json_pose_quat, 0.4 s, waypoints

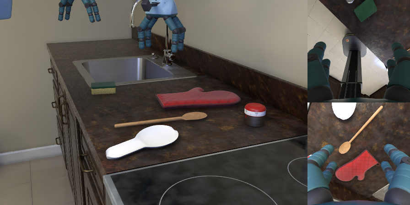R 357 -428 241, 0 0 -100, 11 99 0, 89, tips 19 -52 131, 19 53 132, -19 53 132, -19 -53 132. L 469 -68 295, 0 0 -100, 0 -100 0, 112, tips 19 66 131, 19 -66 131, -19 -66 131, -19 66 131. Camera -512 -791 406, 86 38 -34, 41 -91 0
{"right": {"position": [0.357, -0.428, 0.241], "rotation": [0.002, -0.056, -0.998, 0.000], "gripper": 0.089, "thumb": [0.019, -0.052, 0.131], "index": [0.019, 0.053, 0.132], "middle": [-0.019, 0.053, 0.132], "ring": [-0.019, -0.053, 0.132]}, "left": {"position": [0.469, -0.068, 0.295], "rotation": [0.001, -1.000, 0.000, 0.001], "gripper": 0.112, "thumb": [0.019, 0.066, 0.131], "index": [0.019, -0.066, 0.131], "middle": [-0.019, -0.066, 0.131], "ring": [-0.019, 0.066, 0.131]}}

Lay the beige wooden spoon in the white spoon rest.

{"right": {"position": [0.339, -0.413, 0.121], "rotation": [0.000, -0.269, -0.963, -0.002], "gripper": 0.046, "thumb": [0.019, -0.028, 0.112], "index": [0.019, 0.031, 0.115], "middle": [-0.019, 0.031, 0.115], "ring": [-0.019, -0.031, 0.115]}, "left": {"position": [0.469, -0.068, 0.296], "rotation": [0.000, -1.000, 0.000, 0.001]}}
